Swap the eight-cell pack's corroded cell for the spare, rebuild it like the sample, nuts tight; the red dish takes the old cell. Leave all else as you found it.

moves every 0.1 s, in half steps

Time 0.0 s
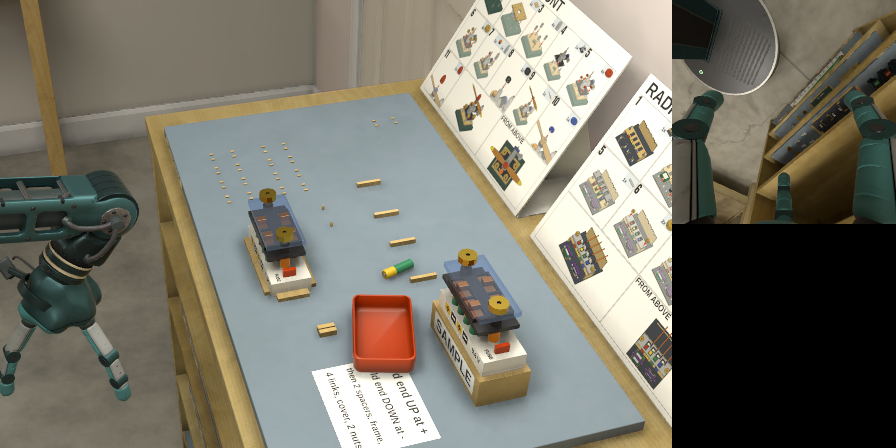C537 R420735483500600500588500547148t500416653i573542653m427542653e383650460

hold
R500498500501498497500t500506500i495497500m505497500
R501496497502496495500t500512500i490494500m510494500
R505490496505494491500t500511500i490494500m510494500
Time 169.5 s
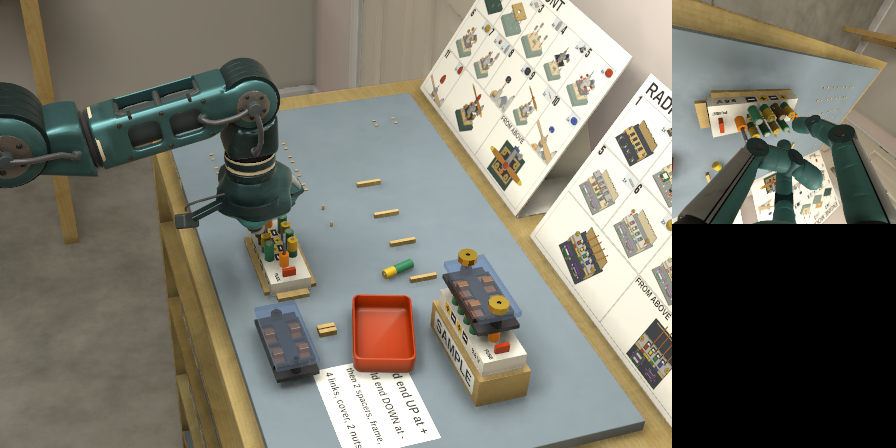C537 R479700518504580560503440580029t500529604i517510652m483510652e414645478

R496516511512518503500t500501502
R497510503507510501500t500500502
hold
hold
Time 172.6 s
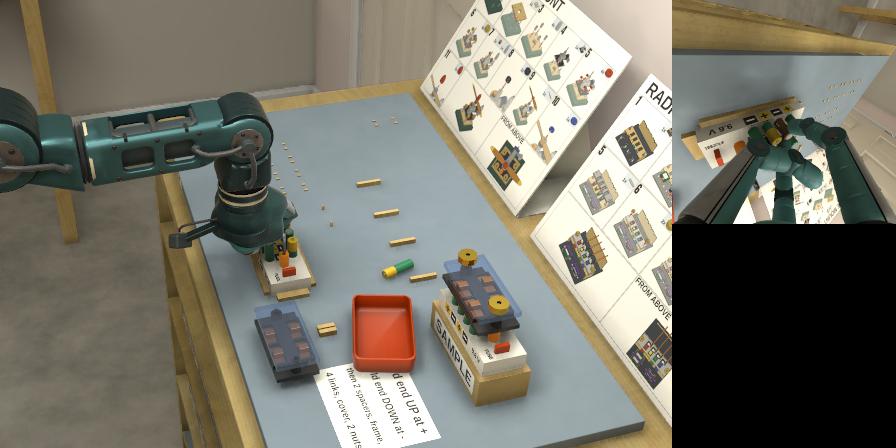C537 R479708520508577564510436576022t500529605i512507653m488507653e413646477

R500498500
R500496500
R500492500
R500488500
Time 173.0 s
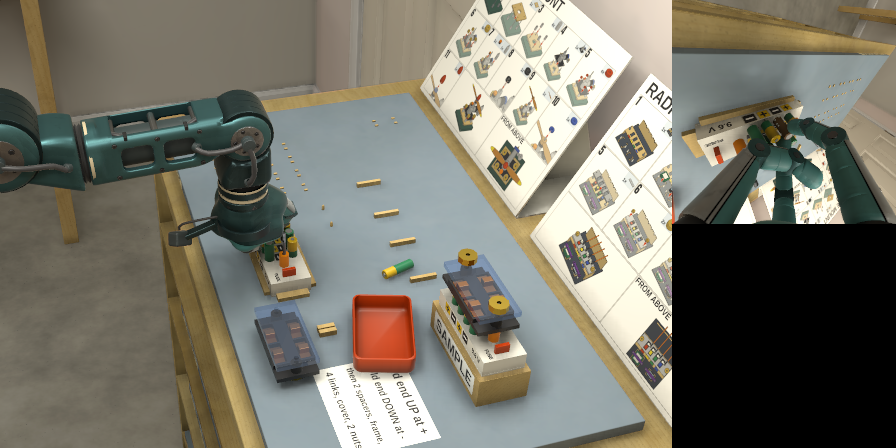C537 R479707520508577564510436576021t500529605i512507653m488507653e413646477

R500484500
R500480500
R500478500
R500474500
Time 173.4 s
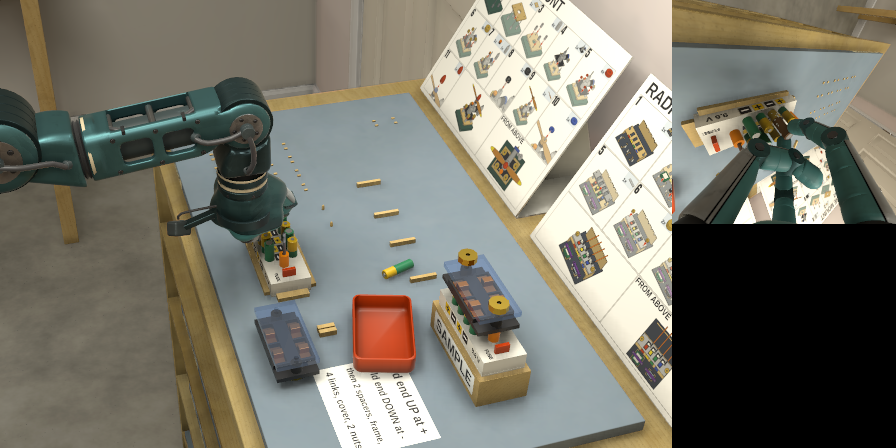C537 R479703520509577564510436576022t500529605i512507653m488507653e412646477

R500468500
R500466500
R500466500
R500470500
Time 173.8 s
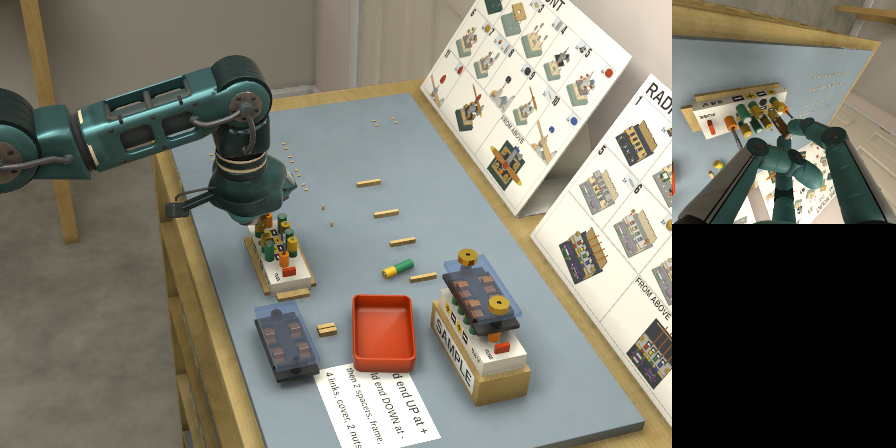C537 R479695520509577564510436576022t500529605i512507653m488507653e413646477

R500476500
R500486500
hold
hold
hold
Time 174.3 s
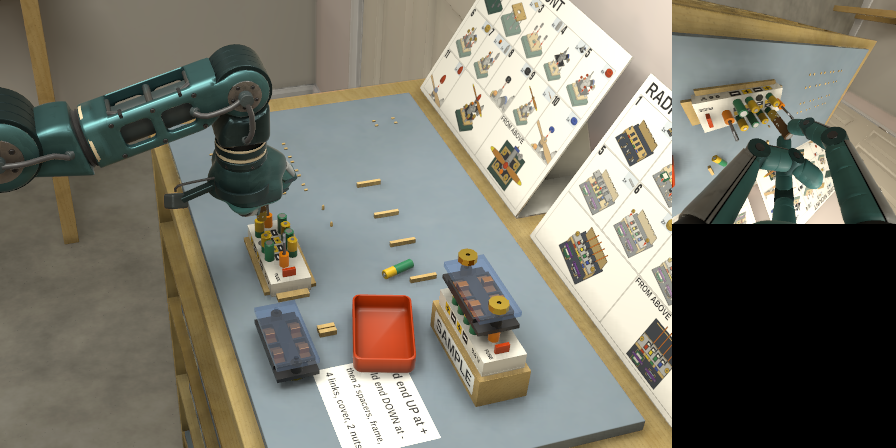C537 R479693519508577564510436576022t500529605i512507653m488507653e413646477

R505498498499498498500
R513494494494494496500
R526486489488490492500
R536480484484488489500
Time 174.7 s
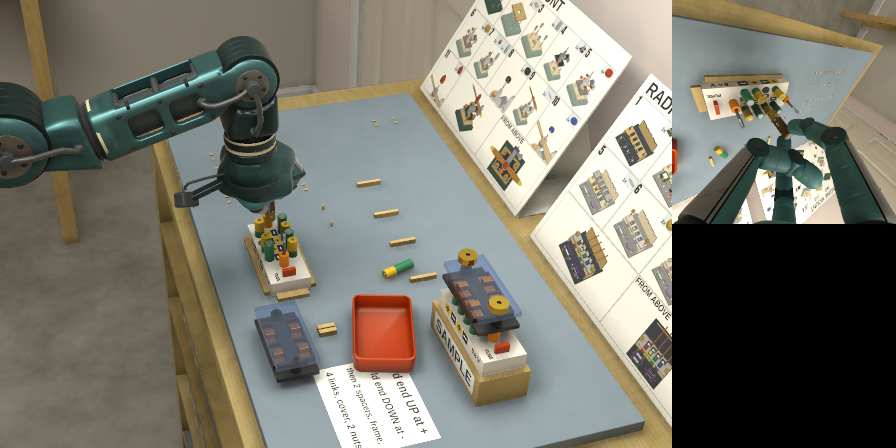C537 R483691518508580559503440580022t500529605i512507653m488507653e415645478

R547474477479484487500
R553468472474482485500
R555462471472480486500
R554456469470480487500
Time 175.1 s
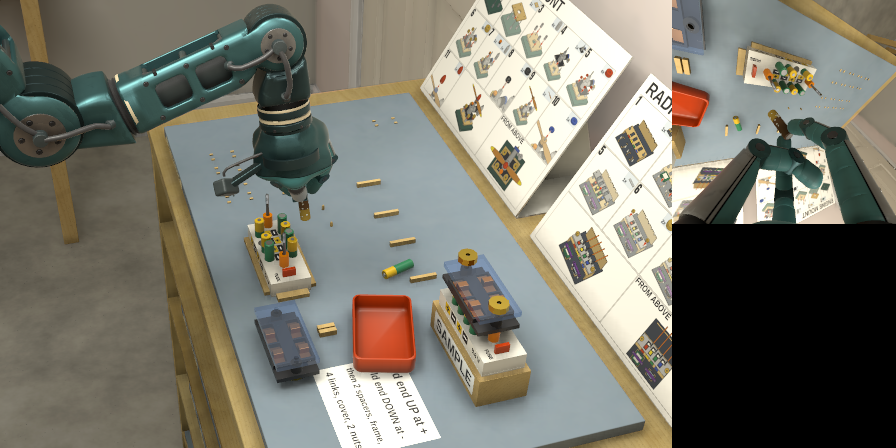C537 R494684511509589545486457589021t500529605i512507653m488507653e424640481

R551454466471482489500
R549450467471484489500
R546448466470486492500
R543444468470488492500
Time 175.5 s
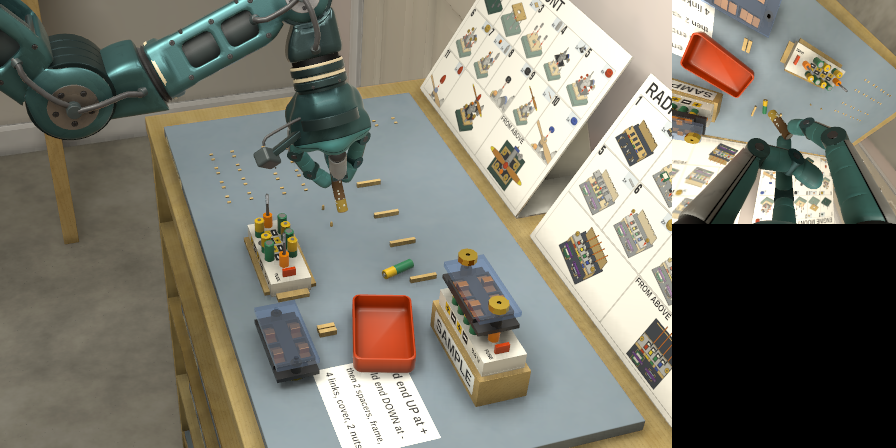C537 R504673503512596525473478594022t500529605i512507653m488507653e432633484

R538442468471488493500
R535442467472488495500
R533438466472490495500
R531436466472492495500
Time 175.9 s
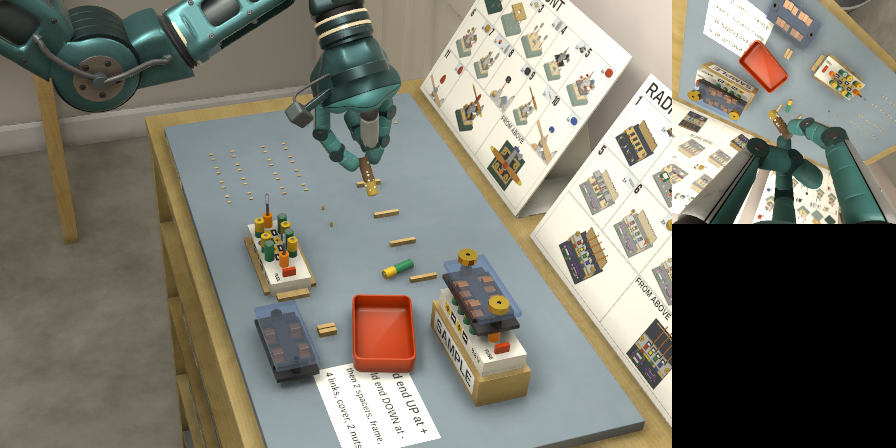C537 R512660495514599506465500594021t500529605i512507653m488507653e439627487

R527434468472494497500
R524434470473494499500
R520432471473496499500
R517432470474496501500
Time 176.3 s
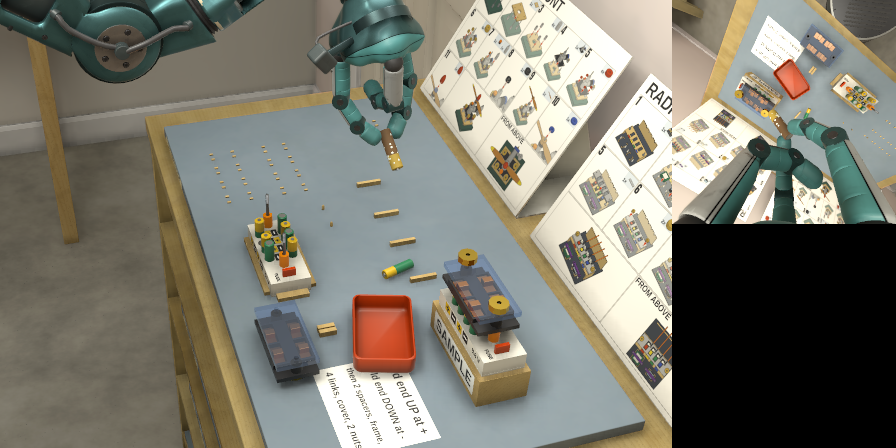C537 R517646488515598486461519590022t500529605i512507653m488507653e444620490

R514434472476498500500
R512436473478498499500
R508446479481498502500
R506458484486500502500
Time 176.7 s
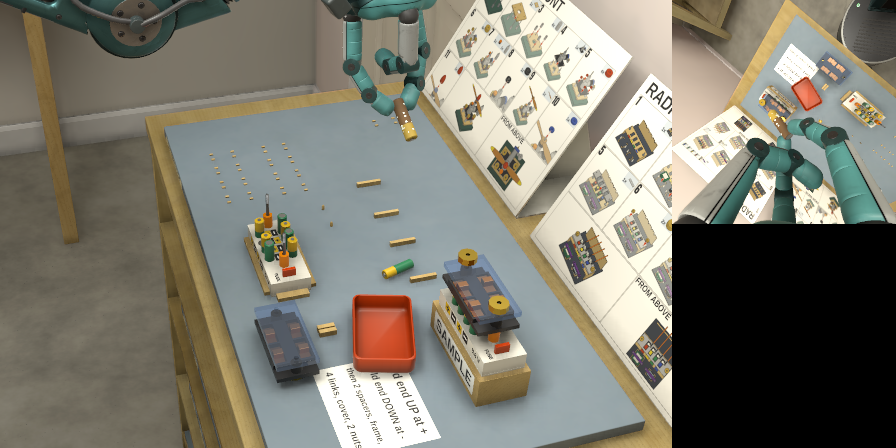C537 R519633482514595472460531586022t500529605i512507653m488507653e448613492

R503476492491500500500
hold
hold
hold
hold
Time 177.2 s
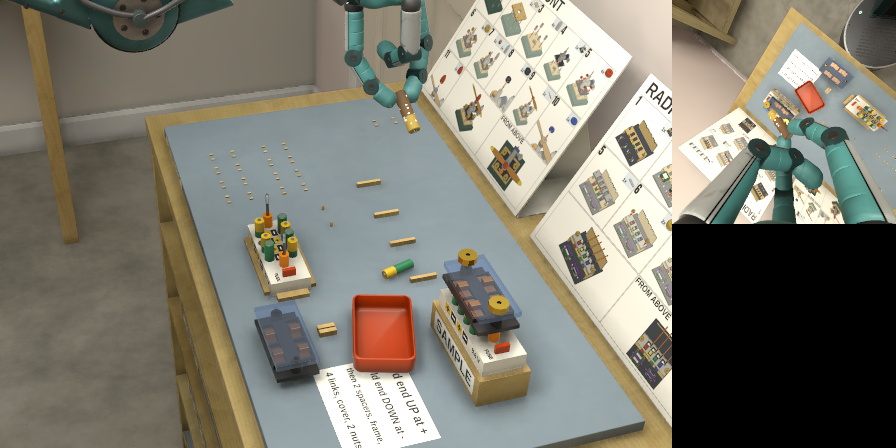C537 R520631482515594469460534585022t500529605i512507653m488507653e449612493

R500504500
R500512500e502510499
R500522500e502522499
R500530500e503530501
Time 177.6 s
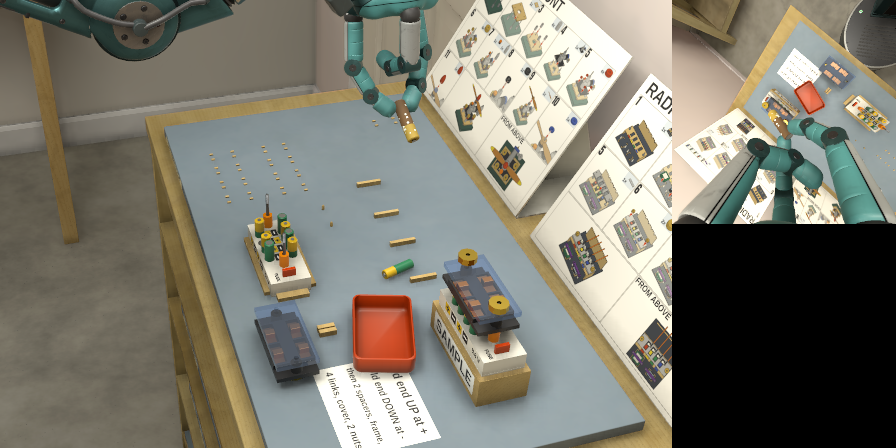C537 R520634481515594469460534585022t500529605i512507653m488507653e449614493

R500536500e502536499
R500544500e500540500
R500548500e497542499
R500544500e500540500
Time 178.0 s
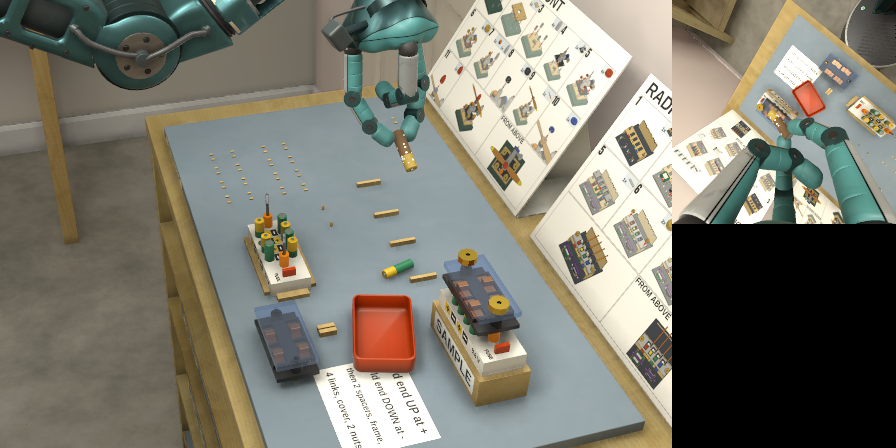C537 R520644481515594469460534585021t500529605i512507653m488507653e448623493

R500538500e500538500
R500536500e500538500
R500536500e503536501
R498538501e500538500
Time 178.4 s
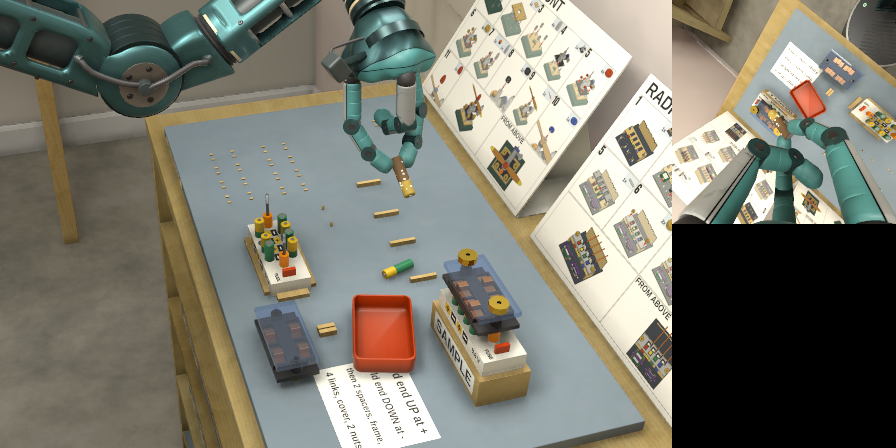C537 R520652481515594469460534585022t500529605i512507653m488507653e448631493

R498534501e503536501
R500538500e503538501
R500542500e502540499
R500542500e500540500
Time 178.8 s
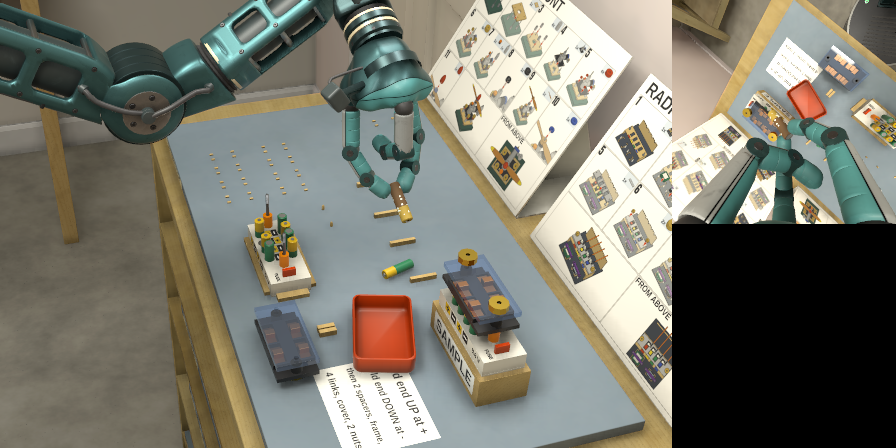C537 R520661482515594469460534585022t500529605i512507653m488507653e448640493

R500538500e500538500
R500534500e503536501
R500538500e502538499
R500538500e500538500
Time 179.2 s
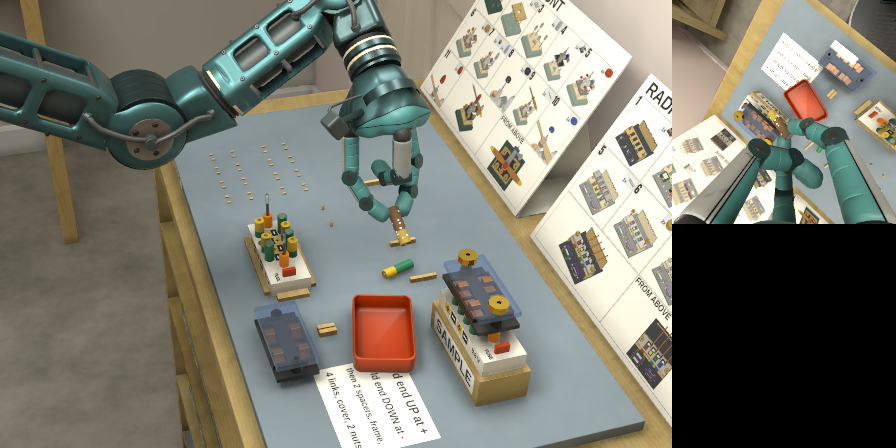C537 R520669482515594469460534585022t500529605i512507653m488507653e448648493

R499538498e500538500
R500538500e500538500
R500538500e503538501
R498538501e503540501
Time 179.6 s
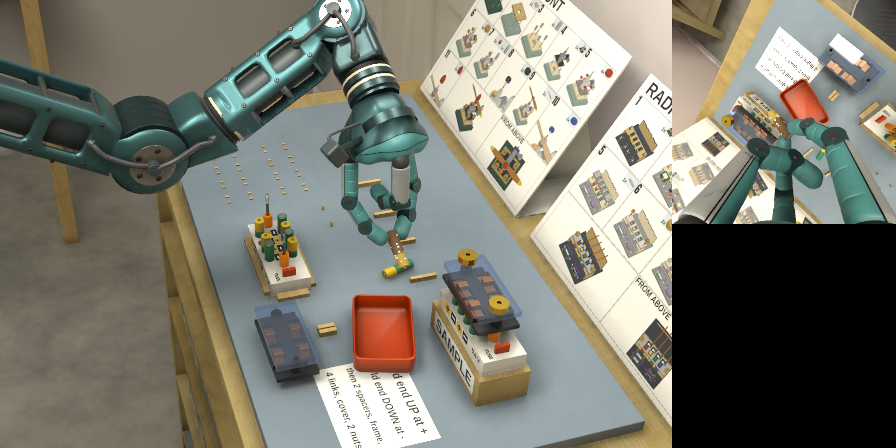C537 R520678481515594469460534585022t500529605i512507653m488507653e448657493

R498540501e500540500
R500538500e500536500
R500534500e503534501
R500534500e503536501
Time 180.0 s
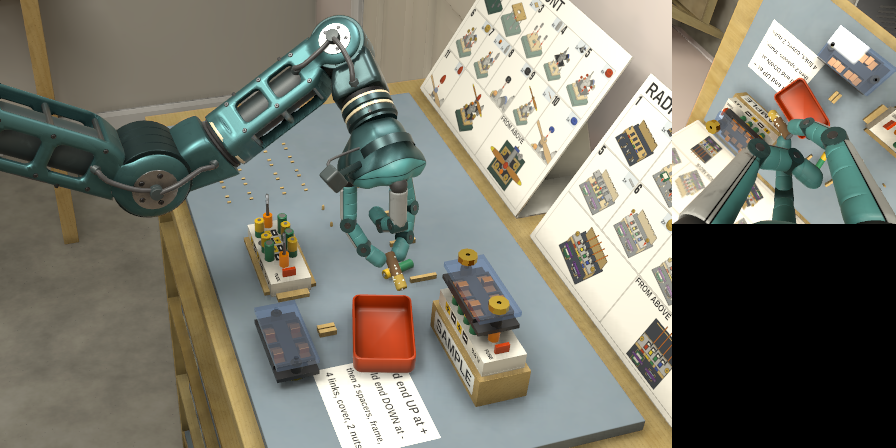C537 R520686481515594469460534585021t500529605i512507653m488507653e448665493

R500538500e503538501
R500538500e502538499
R500538500e500538500
R500538500e500538500
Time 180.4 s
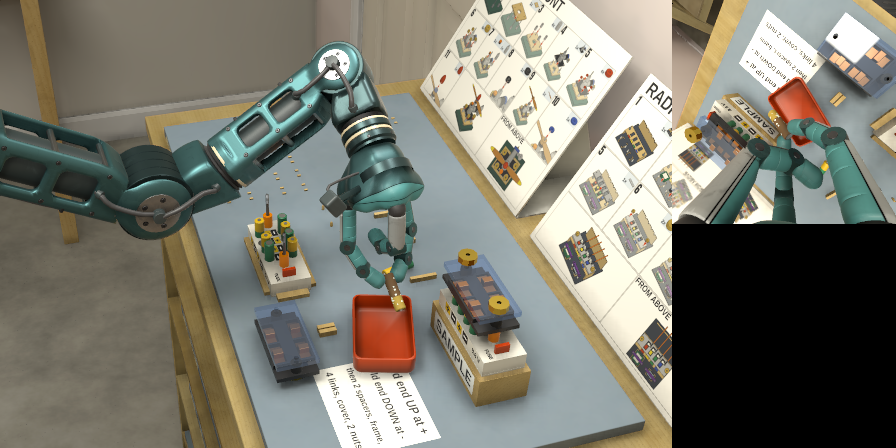C537 R520694481515594469460534585022t500529605i512507653m488507653e448673493

R500538500e500538500
R500532500e503536501
R500524500e505530502
R500514500e503520501
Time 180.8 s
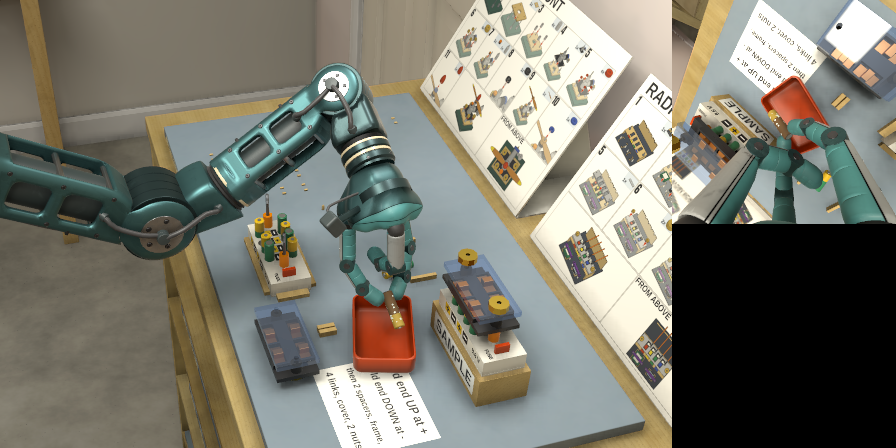C537 R520700482515594469460534585022t500529605i512507653m488507653e449681493

hold
hold
hold
hold
R497506499
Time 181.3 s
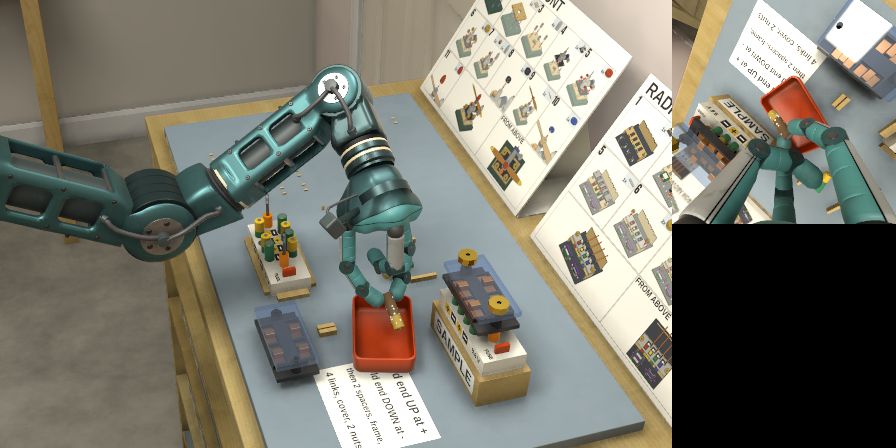C537 R520701481515594469460534585022t500529605i512507653m488507653e449682493

R497510499
R497516499
R497520499498500501500
R498526501
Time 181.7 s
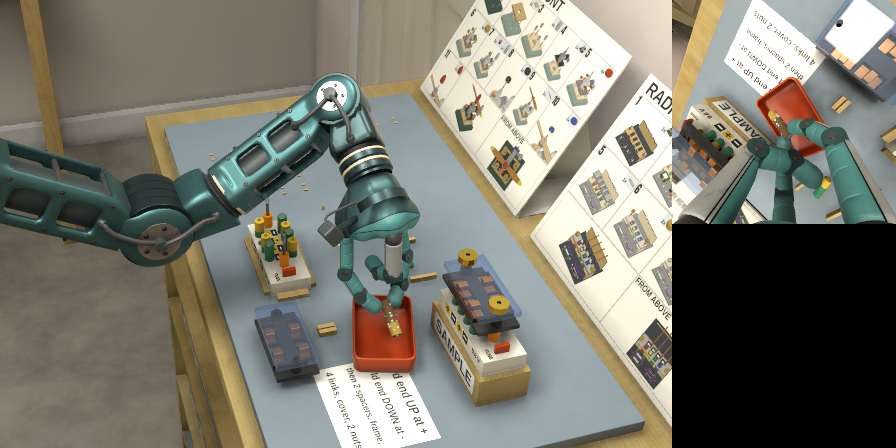C537 R519704481514594469460534585022t500529605i512507653m488507653e448684493

R498528501
R498526501
R500520500
R500512500
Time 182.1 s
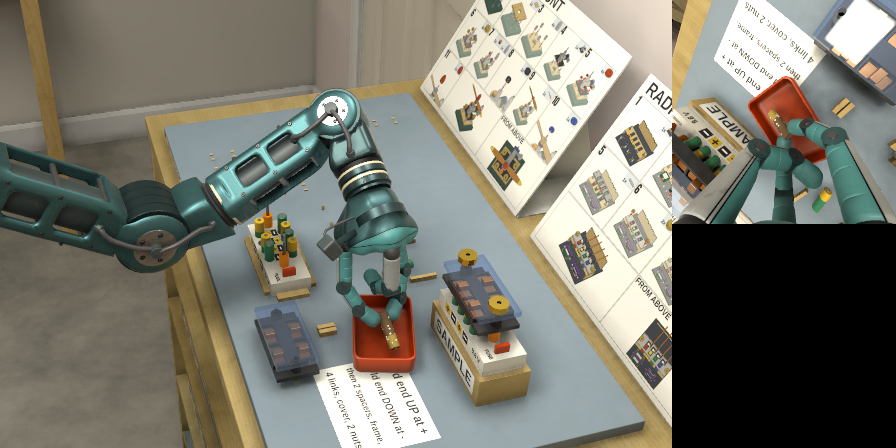C537 R519709481514594469460534585021t500529605i512507653m488507653e446686492

R500508500
hold
hold
hold
Ri506503500m494503500
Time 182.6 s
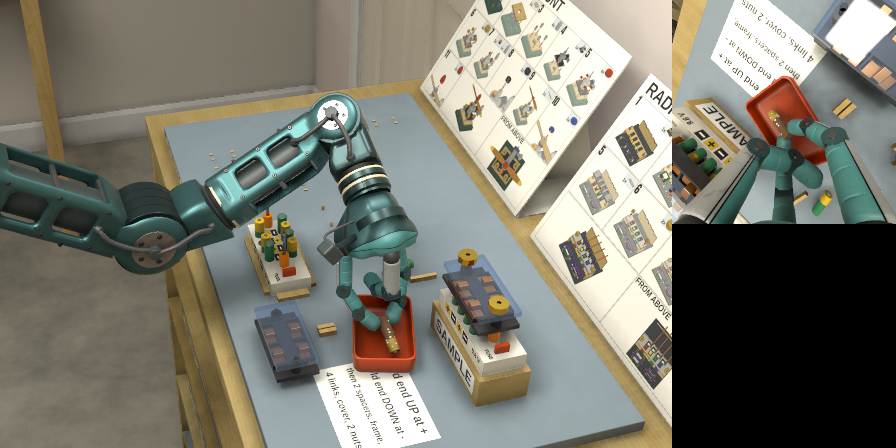C537 R519710481514594469460534585022t500529605i512507653m488507653e446686492

Rt500500501i507504500m493504500
Ri507504499m493504499
Rt500500502i504502500
Rt500500501i501500500m500500499
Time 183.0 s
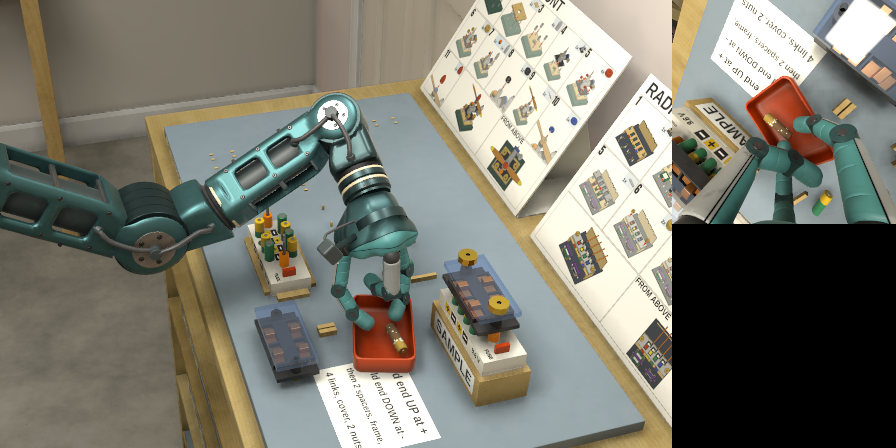C537 R519710481514594469460534585032t500529606i519511653m481511652e446686492

Ri498499500m502499500
hold
hold
hold
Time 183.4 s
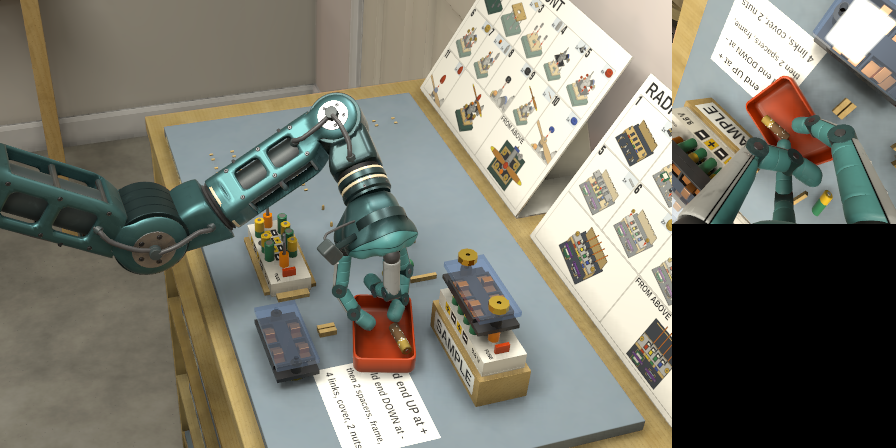C537 R519710481514594469460534585029t500529607i517510652m483510652e446686492

hold
R500498500
R500492500
R500484500
R500480500
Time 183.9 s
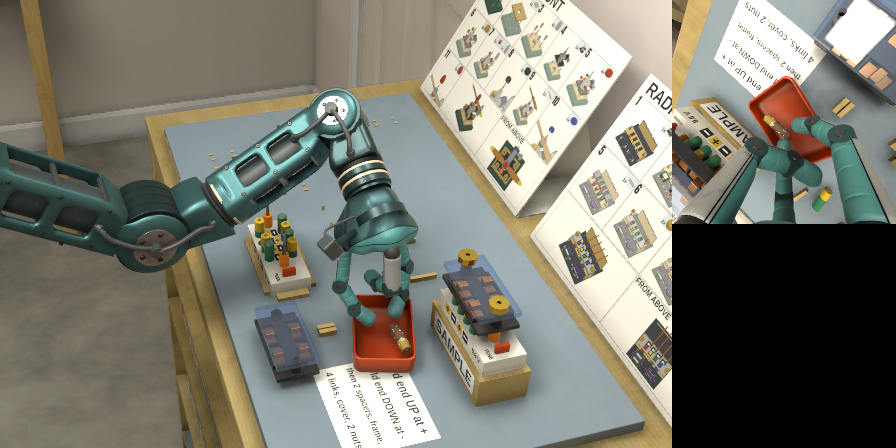C537 R519708481514594469460534585029t500529606i517510652m483510652e447685492

R500474500
R499472498
R497476499
R498482501
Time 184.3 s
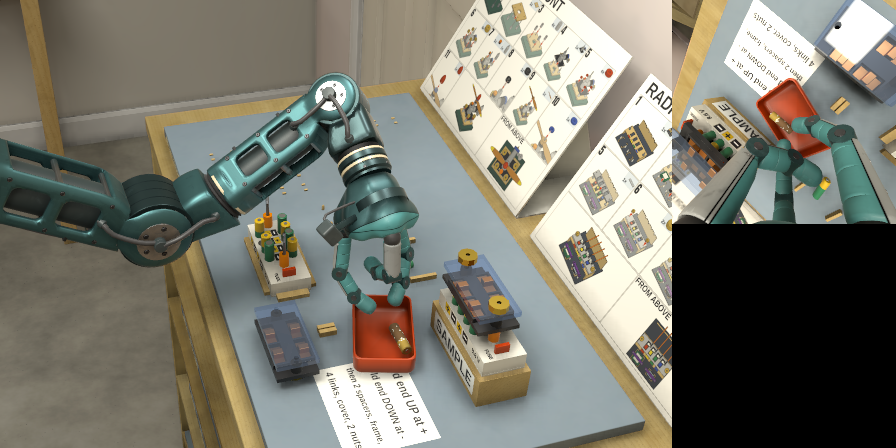C537 R519703481514594469460534585029t500529606i517510652m483510652e448683493

R501488502
hold
hold
hold
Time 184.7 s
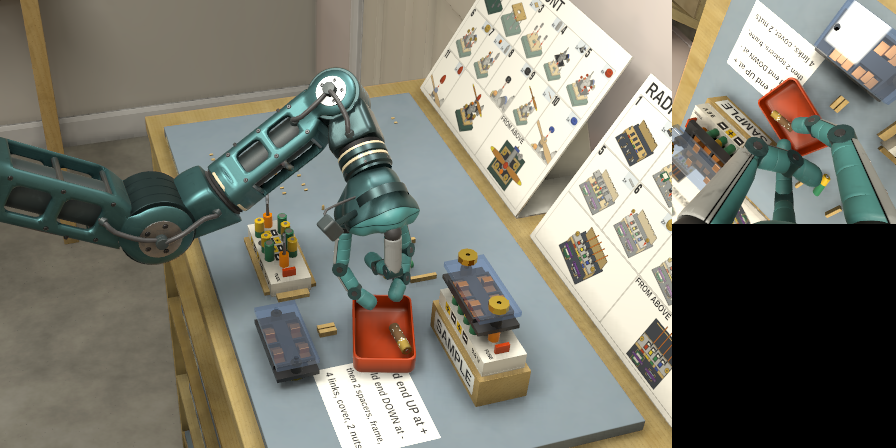C537 R519702481514594469460534585029t500529607i517510652m483510652e448683493

Ri508504499m492505499
hold
Ri509505500m491505500
Ri511506501m489506501
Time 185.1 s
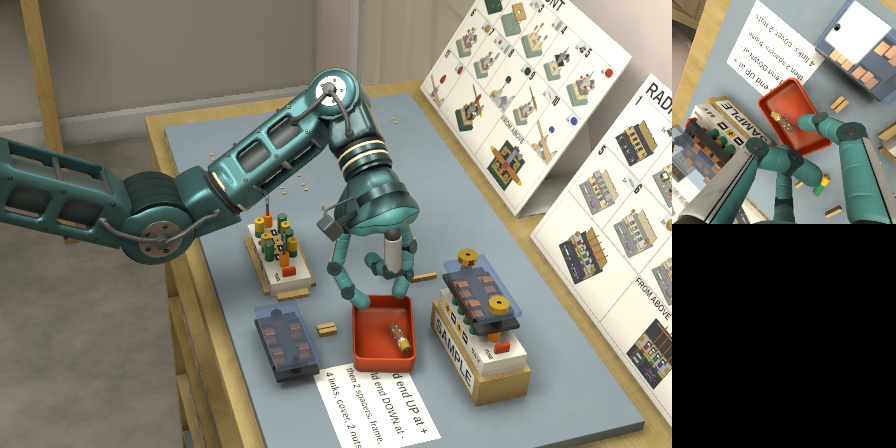C537 R519702481514594469460534585042t500529606i525515652m475515652e448683493

Ri511506501m489506501
hold
hold
hold
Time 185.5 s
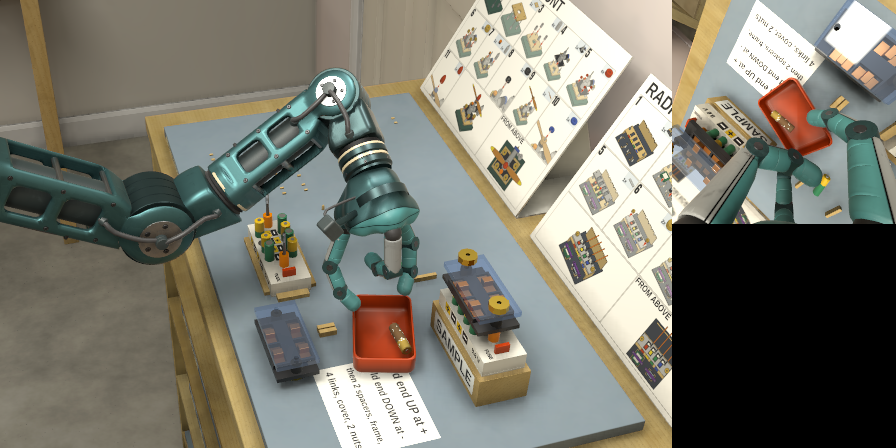C537 R519702481514594469460534585056t500529607i534520653m465520653e448683493

hold
R501500506
R501500517
R503500531504502498500
R506500543506504495500
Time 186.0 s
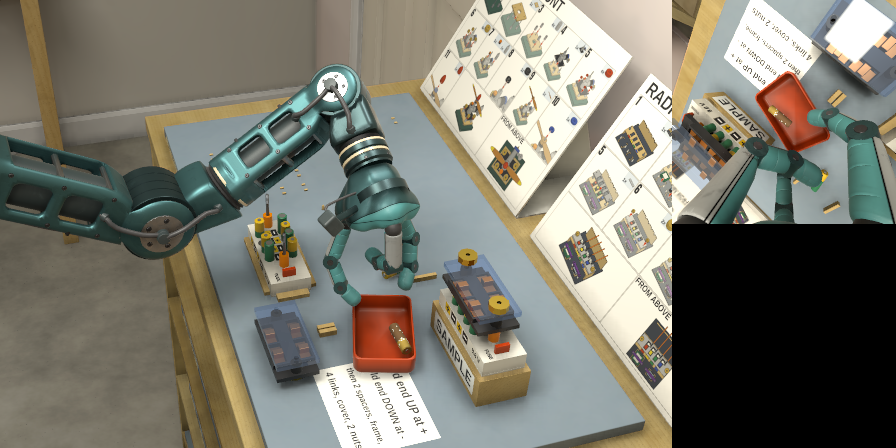C537 R519702485515594470460534585056t500529606i535520653m465520653e449681495

R511502548511506491500
R515504548516508486500
R519504542520512482500
R520504535523514479500
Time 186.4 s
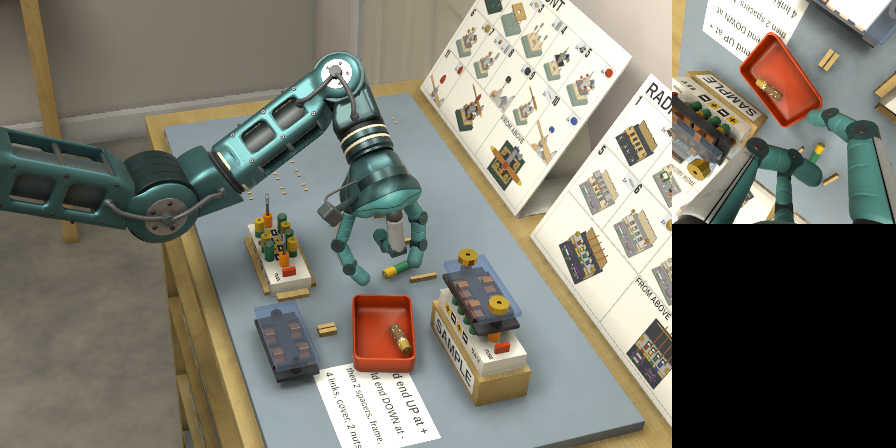C537 R523702495522595479469528591056t500529606i535520653m465520653e449678498

R520504530525516478500
R518504529528516479500
R518502529529516481500
R517502528527518481500
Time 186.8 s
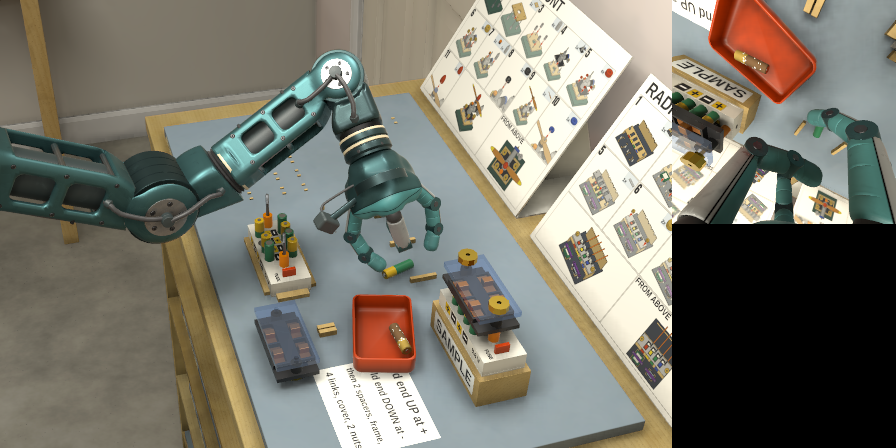C537 R527703502535593494484513598056t500529607i535520653m465520653e449679498

R517498528527520481500
R517498528527520481500
R516498526526520484500
R514500527526522484500
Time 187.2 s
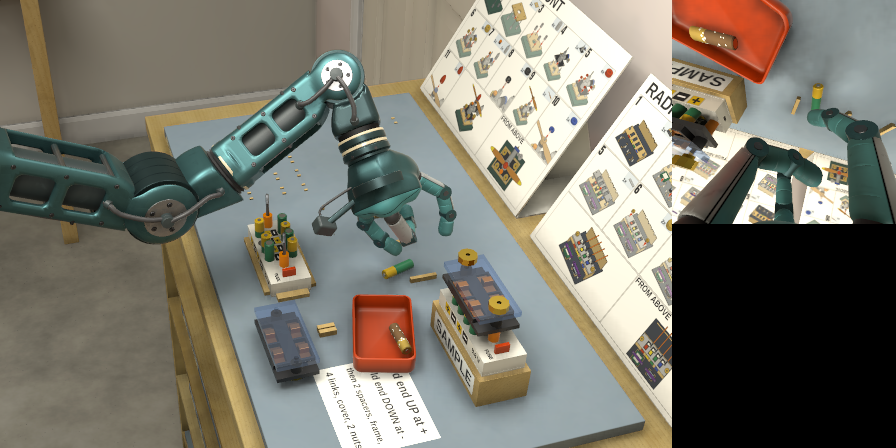C537 R531703508548588505499494600057t500529606i535520653m465520653e449679498

R513498525526522484500
R512498523525522487500
R513496520525524487500
R513496520526526489500
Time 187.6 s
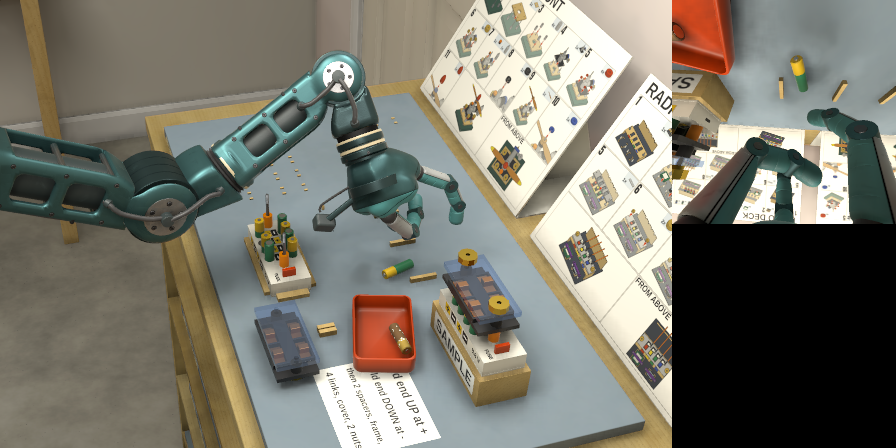C537 R534702514559580512515475596056t500529607i535520653m465520653e449679498

R511498519526526489500
R510498517526526489500
R509498516524526489500
R508496514523526492500
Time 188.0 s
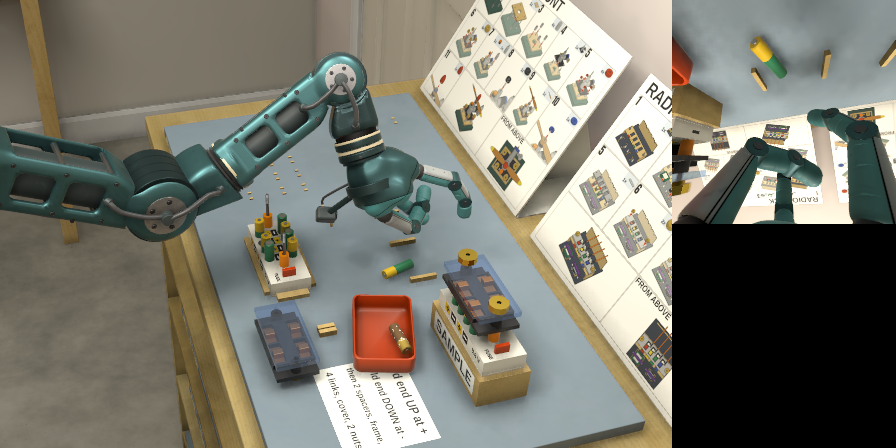C537 R537702518568572513530456585057t500529606i535520653m465520653e449678499

R506498513523528492500
R505500511524528494500
R505500511524528494500
R504500509524530494500
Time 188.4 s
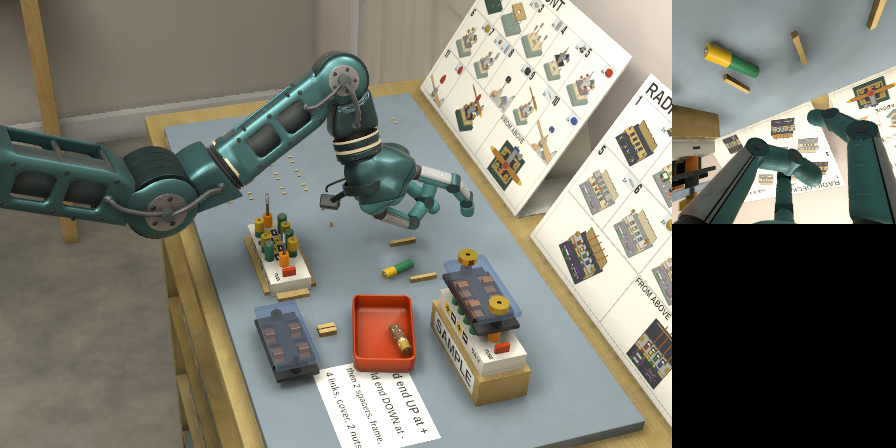C537 R538701520573567511542443570056t500529607i535520653m465520653e449678500

R503502507523530496500
R502502505521530497500
R501502506521530497500
R498502505519532498500
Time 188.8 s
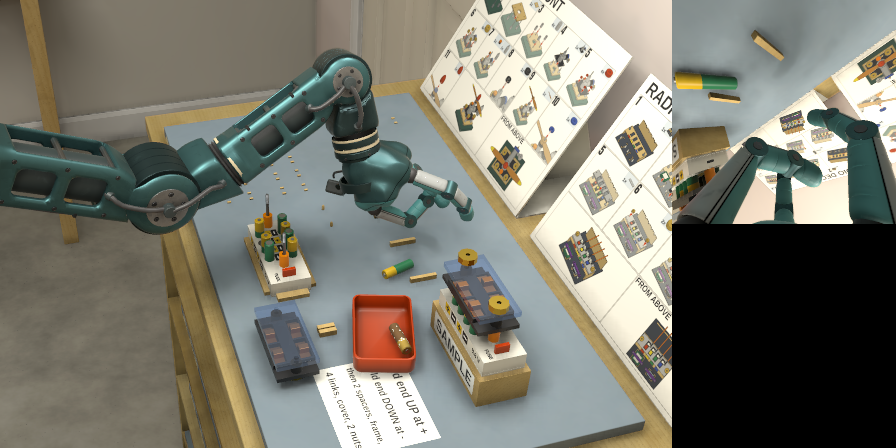C537 R539701521577563503555430546057t500530606i535520653m465520653e449677500

R497504503520532500500
R496504502520532500500
R497504499518532501500
R496506500517532503500
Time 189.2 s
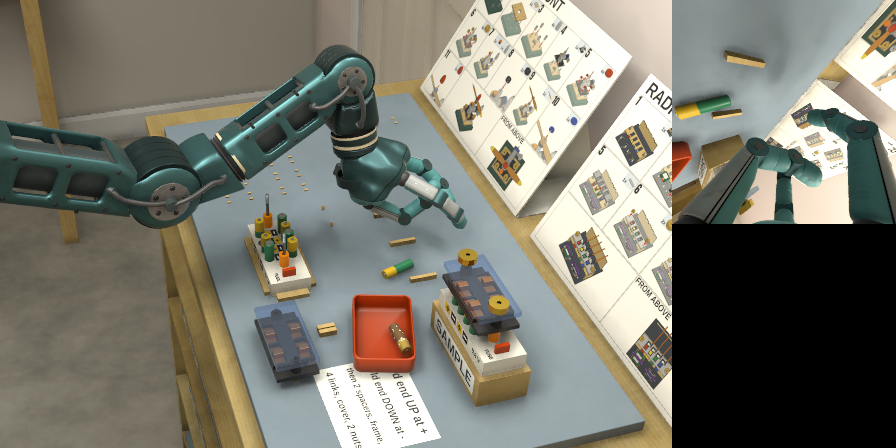C537 R538702521577563493563425521056t500529607i535520653m465520653e449675501

R494508501517532503500
R491508500517534503500
R488508499517534503500
R488510499516534506500
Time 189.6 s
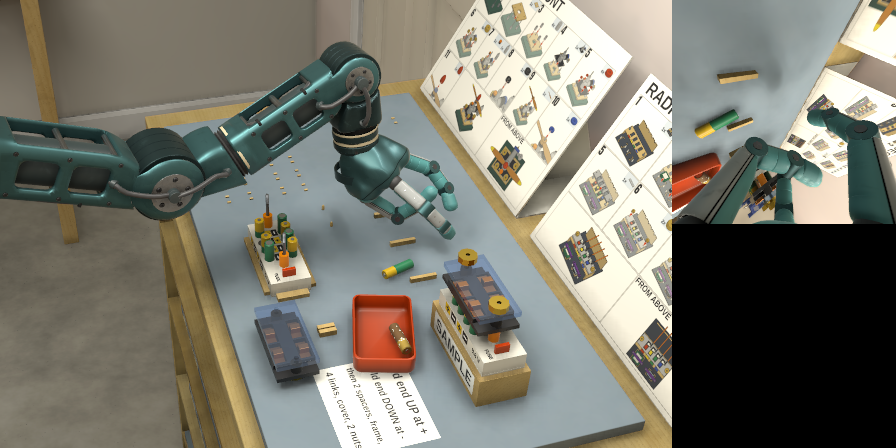C537 R536704521572567482567426495056t500529607i535520653m465520653e450673502

R488510497514534507500
R486510498514534507500
R483510497512534508500
R483510497513534509500
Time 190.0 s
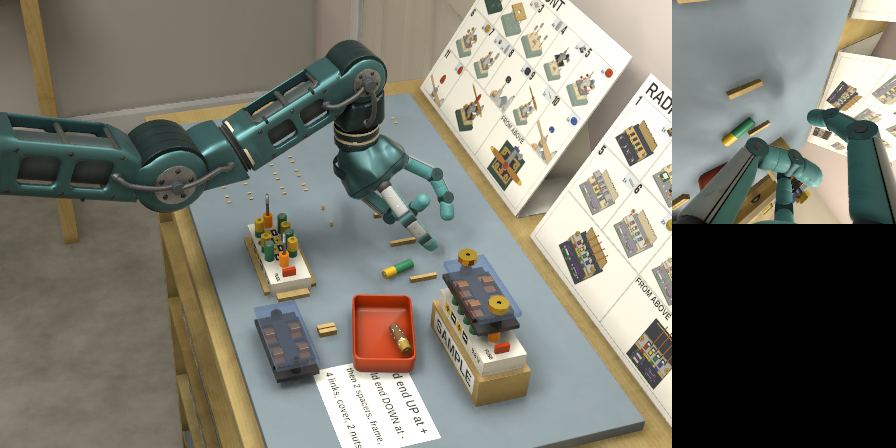C537 R533707520563573472566431470057t500529606i535520653m465520653e452670502

R481510497511534510500
R480510496511534510500
R479512496511534510500
R479512496509534511500
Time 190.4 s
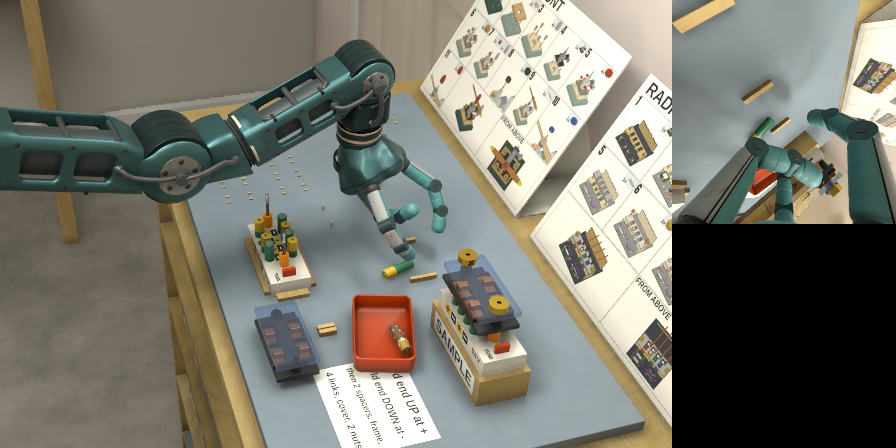C537 R528709519548580464561440448056t500529607i535520653m465520653e453666502

R477510497508532512500
R477508497508530512500
R479508498507526510500
R486506498506520508500
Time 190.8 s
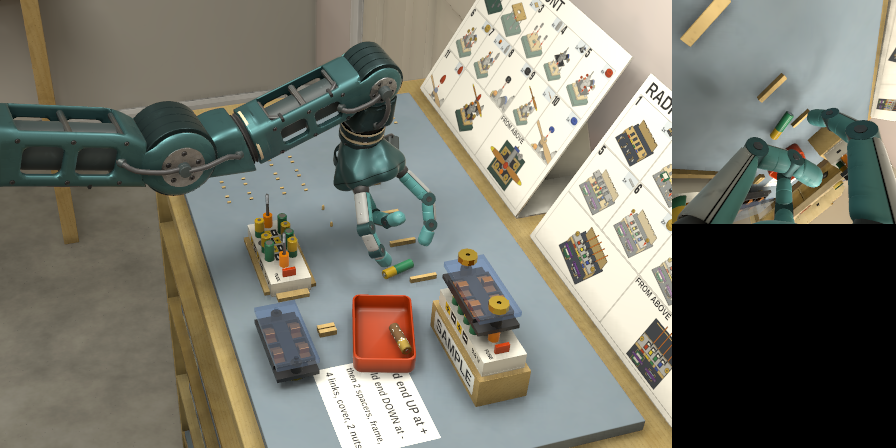C537 R523712519533585459552448432057t500529606i535520653m465520653e454663502

R492504497502510505500
R497500499501504502500
hold
hold
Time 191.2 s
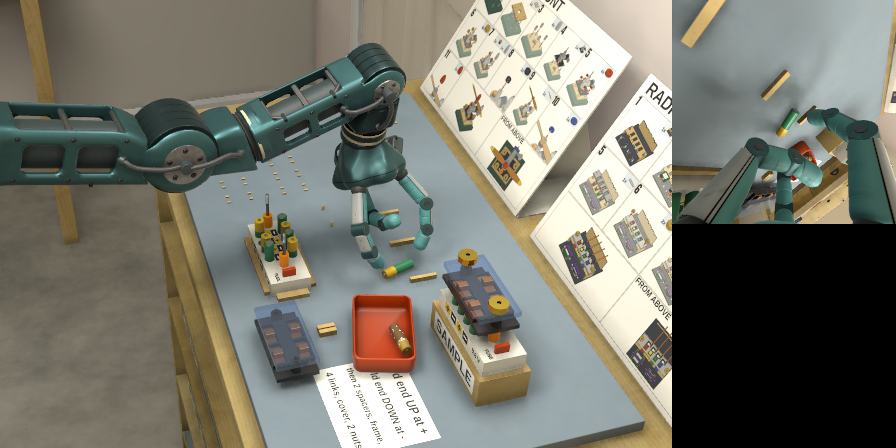C537 R522712518529587459549450429056t500529607i535520653m465520653e455662502

R500502500
R501506497500498500500
R501510497
R501514497500498500500
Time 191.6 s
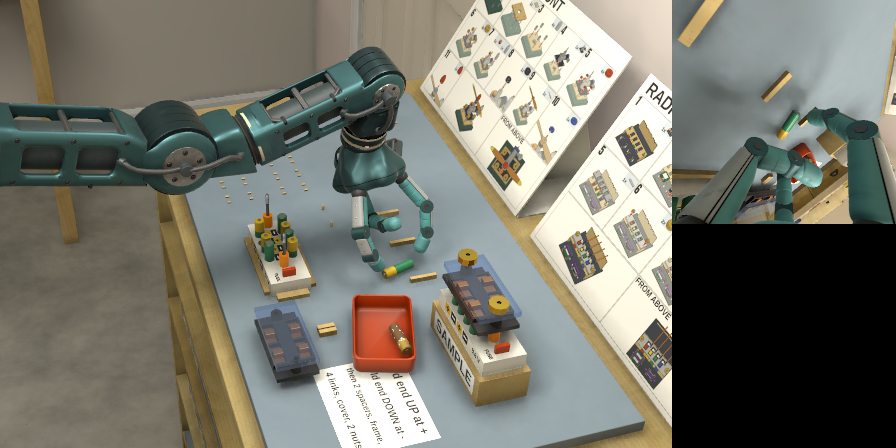C537 R522714518529587459550450429057t500530606i535520653m465520653e455663501

R502516499
R502518499
R500514500
R500514500
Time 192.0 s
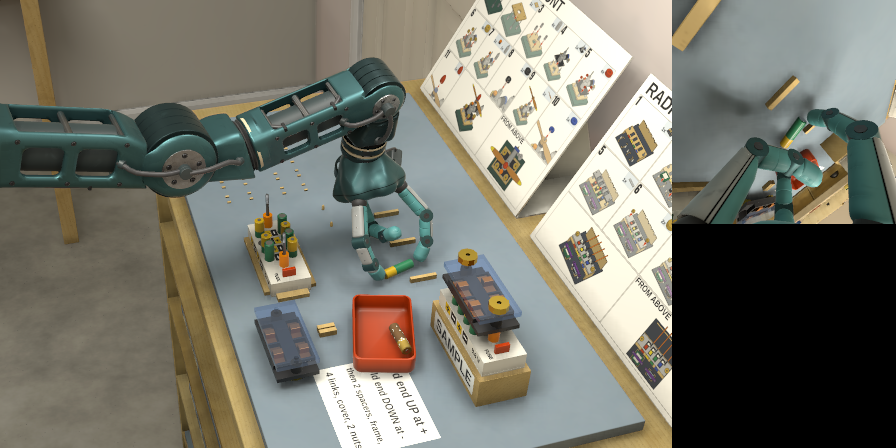C537 R522717518529587459550450430057t500529606i535520653m465520653e455664501

R500508500
R500504500
R500502500
hold
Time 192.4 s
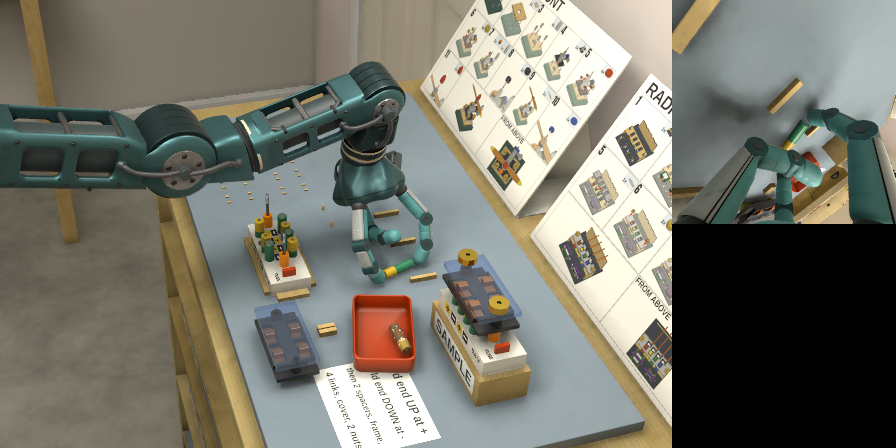C537 R522718518529587459550450430056t500529607i535520653m465520653e455664501

R500500500
hold
Ri491495500m508495500
Ri495497502m505497502
Ri494497502m505497502
Ri494497502m506497502
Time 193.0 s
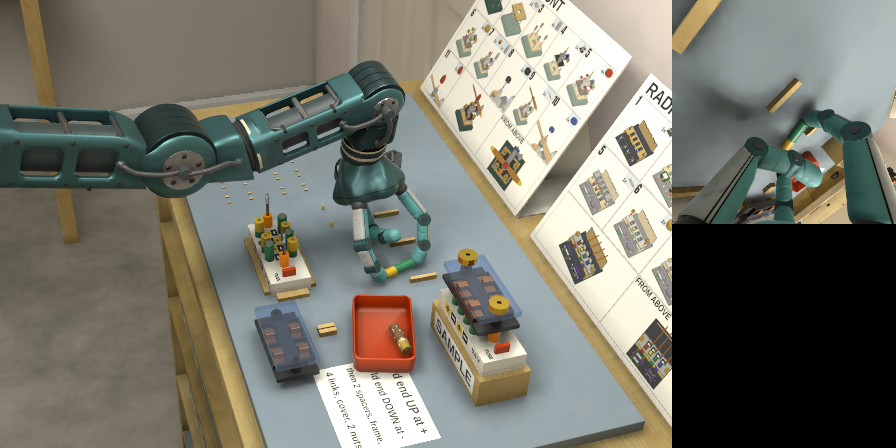C537 R522718518530586459550450430051t500530606i531518655m469518654e455664501

hold
Ri494496501m506497501
Ri492496500m507496500
hold
Rm507496499
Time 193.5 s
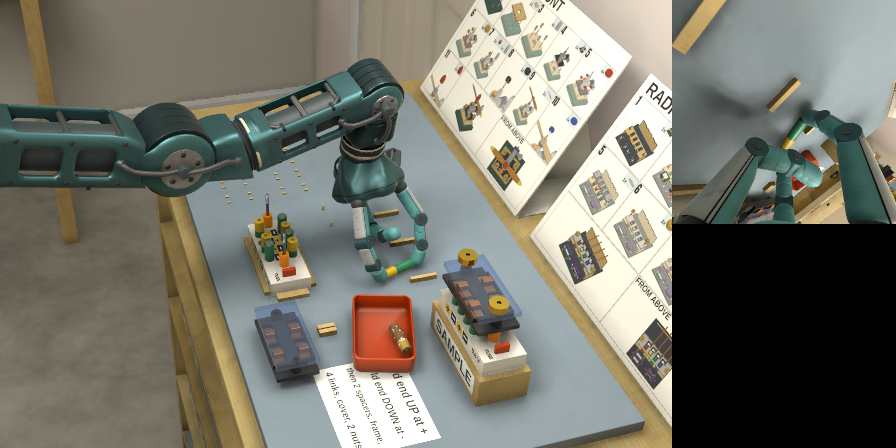C537 R522717518530586459550449430049t500530606i530517657m470517657e454664501

hold
Rm508496499
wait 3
R501506497
R501504497
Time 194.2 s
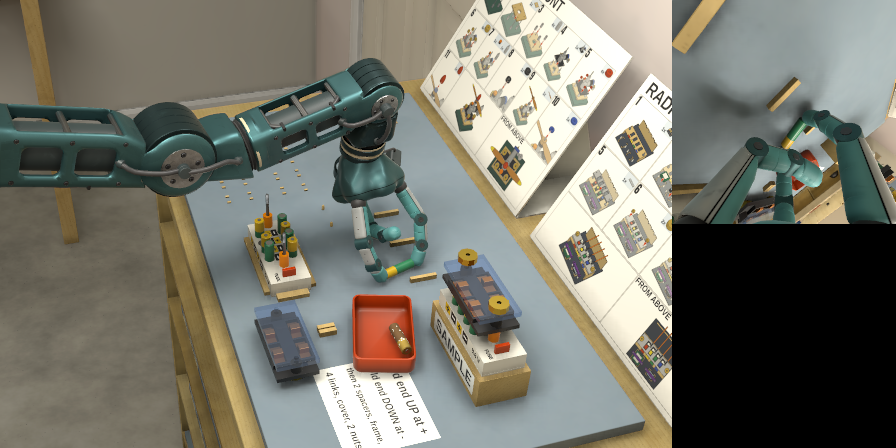C537 R522717518530586459550449430049t500529606i530517657m470517657e455664501

R501502497
R501498497
R501496497
R500496500
